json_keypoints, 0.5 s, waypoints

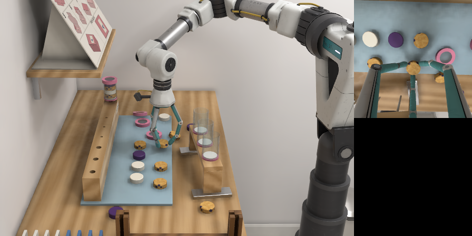R 500 -275 43, 0 0 -100, -59 -81 0, 37, tips 0 -24 199, 22 13 199, -22 13 200. Base. Camera 685 1235 868, -14 -89 -43, -99 15 1
{"arm": {"points": [499.6, -275.8, 163.0, 517.0, -252.2, 43.1, 483.2, -298.6, 42.8], "thumb": [0.0, -24.1, 199.3], "index": [22.1, 12.7, 199.4], "middle": [-22.4, 12.8, 199.5]}, "base": [0.0, 0.0, 0.000]}

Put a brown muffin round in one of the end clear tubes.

{"arm": {"points": [467.9, -259.8, 278.1, 484.0, -237.9, 158.2, 452.6, -281.0, 158.0], "thumb": [0.0, -22.5, 198.9], "index": [19.6, 11.1, 198.3], "middle": [-20.0, 11.3, 198.5]}, "base": [-0.2, 0.0, 0.000]}
